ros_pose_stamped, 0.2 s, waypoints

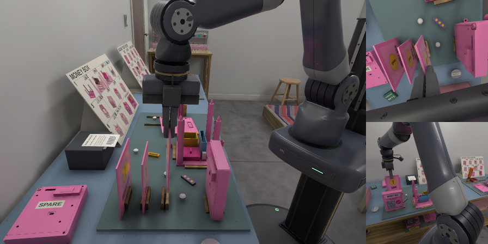R 587 -69 212, 2 -1 -100, -90 44 -3, 2. Base. Camera 797 305 443, -49 -75 -44, -84 53 4
pose: {position: {x: 0.5869, y: -0.0686, z: 0.2116}, orientation: {x: -0.528, y: 0.849, z: -0.012, w: 0.007}}
gripper: {position: 0.0018}
base: {forward: 0.0000, left: 0.0000, turn_left: 0.000}

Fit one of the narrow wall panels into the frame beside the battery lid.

pose: {position: {x: 0.5627, y: -0.0810, z: 0.2560}, orientation: {x: -0.621, y: 0.784, z: -0.010, w: 0.004}}
gripper: {position: 0.0002}
base: {forward: -0.0001, left: 0.0000, turn_left: 0.000}
